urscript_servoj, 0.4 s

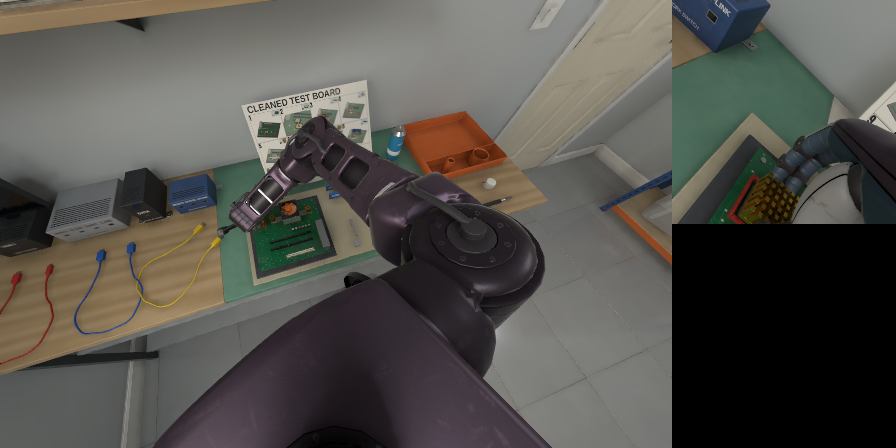R joints 72 18 -123 78 35 -60 119, 542 -94 54, 0 0 -100, 91 -40 0, 27, tips 13 19 104, 20 59 105, 5 59 105, -9 36 47, -18 35 43. Torso joints 801. Base. Head -42 62. Camera 100 -45 703, 35 -32 -88, -67 -74 0
servoj([1.2654, 0.3214, -2.1508, 1.3604, 0.6073, -1.0556, 2.0695])
rq_move(169)
set_thumb([0.013, 0.019, 0.104])
set_index([0.020, 0.059, 0.105])
set_middle([0.005, 0.059, 0.105])
set_ring([-0.009, 0.036, 0.047])
set_little([-0.018, 0.035, 0.043])
set_torso([0.801])
set_base([0.000, 0.000, 0.0000])
set_head([-0.7319, 1.0774])

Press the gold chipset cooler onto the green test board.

servoj([1.2583, 0.3207, -2.1507, 1.3391, 0.6037, -1.0343, 2.0583])
rq_move(217)
set_thumb([0.014, 0.035, 0.101])
set_index([0.020, 0.051, 0.103])
set_middle([0.005, 0.050, 0.102])
set_ring([-0.009, 0.036, 0.046])
set_base([0.000, 0.000, 0.0004])
